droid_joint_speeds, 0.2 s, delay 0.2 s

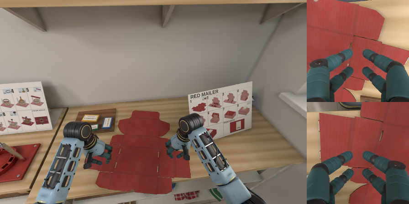R joints 11 12 -16 104 25 -106 -65, 434 -155 90, 1 17 -99, 5 98 17, 16, tips 19 -16 131, 19 16 131, -19 16 131, -19 -16 131. L joints 14 11 -13 98 25 -107 -74, 451 176 90, -1 -17 -98, 5 98 -17, 16, tips 19 16 131, 19 -16 131, -19 -16 131, -19 16 131. Torso joints 798. Base. Head -8 42. Camera 136 -9 705, 73 -10 -67, -14 -99 0

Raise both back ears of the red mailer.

[-0.01, 0.00, 0.00, 0.02, 0.00, 0.00, 0.00, 0.86, 0.000, 0.000, 0.000, 0.000, 0.000, 0.000, 0.000, 0.000, 0.000, 0.000, 0.000, 0.000, -0.01, 0.00, 0.00, 0.02, 0.00, -0.01, 0.01, 0.85, 0.000, 0.000, 0.000, 0.000, 0.000, 0.000, 0.000, 0.000, 0.000, 0.000, 0.000, 0.000, 0.000, 0.114, 0.134, -0.30, 0.00, 0.00]
